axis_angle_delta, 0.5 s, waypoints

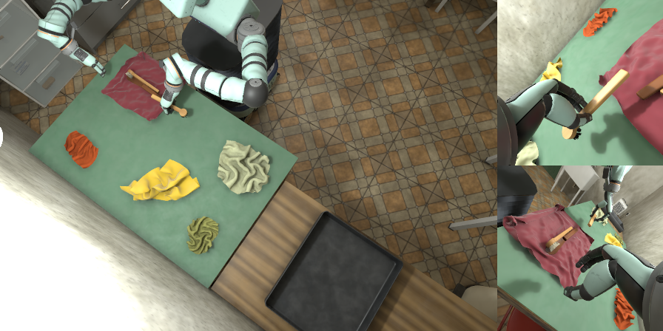R 581 -225 92, 0 0 -100, 0 100 0, 40, tips 12 13 104, 18 65 105, 3 66 105. L 536 108 77, -10 -3 -100, -99 -6 10, 11, tips 13 -27 104, 18 -51 105, 4 -51 106. Base. Camera 797 667 1245, -20 -15 -97, -57 82 -1

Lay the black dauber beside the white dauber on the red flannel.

right position: 0.0 0.0 0.0; gripper: 4.1; thumb: 0.0 0.0 0.0; index: 0.0 0.1 0.0; middle: 0.0 0.0 0.0
left position: -2.2 -8.6 0.1; rotation: -0.46 0.01 0.89 5.1; gripper: 0.0; thumb: 0.2 -1.6 -0.6; index: -0.1 1.0 -0.3; middle: 0.0 0.6 -0.3
base: 0.1 0.0 0.0
